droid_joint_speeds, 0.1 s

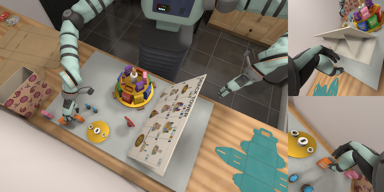R joints 60 54 -54 69 68 -66 63, 652 -345 99, 0 0 -100, 98 -22 0, 25, tips 13 20 105, 20 59 106, 6 58 106. L joints 68 95 -63 116 119 -54 4, 460 289 240, 0 0 -100, -71 71 0, 25, tips 12 -21 104, 20 -58 105, 5 -58 105. Torso joints 267. Base. Camera 831 -9 825, -43 -5 -90, -20 98 4

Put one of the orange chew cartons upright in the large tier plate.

[-0.01, 0.01, 0.00, 0.02, 0.00, 0.00, 0.01, 0.68, 0.000, 0.000, 0.000, 0.000, 0.000, 0.000, 0.000, 0.000, 0.000, 0.00, 0.00, 0.00, 0.00, 0.00, 0.00, 0.00, 0.69, 0.000, 0.000, 0.000, 0.000, 0.000, 0.000, 0.000, 0.000, 0.000, 0.000, 0.000, 0.000, 0.00]
